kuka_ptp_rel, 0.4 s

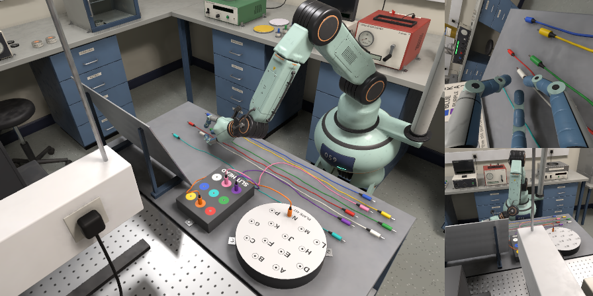R joints 18 30 114 -88 53 -32, 391 -358 41, -2 -86 -51, 0 51 -86, 23, tips 0 -23 147, 15 8 147, -15 9 146. Torso joints 232. Base. Camera 1043 399 766, -53 -57 -63, -70 71 -4

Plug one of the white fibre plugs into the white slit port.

PTP_REL {A1 4.00, A2 1.46, A3 -0.33, A4 -5.64, A5 -2.92, A6 1.54}
